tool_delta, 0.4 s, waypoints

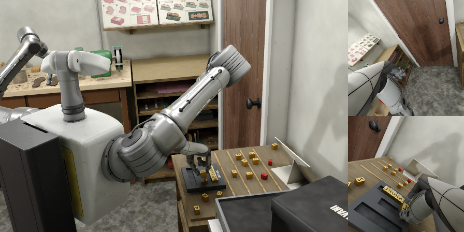R 71 748 1224, 17 99 3, 98 -17 13, 7, tips 16 33 134, 17 66 135, 7 48 68, -11 47 60. L -528 486 1618, 0 100 0, -64 0 -77, 104, tips 9 10 133, 25 -112 135, 6 -113 135, -11 -113 131. Camera 823, -2 39 92, 100 5 0

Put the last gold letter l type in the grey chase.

R499498511499499501493t502522493i504479492m500499500r500499500 L500500500
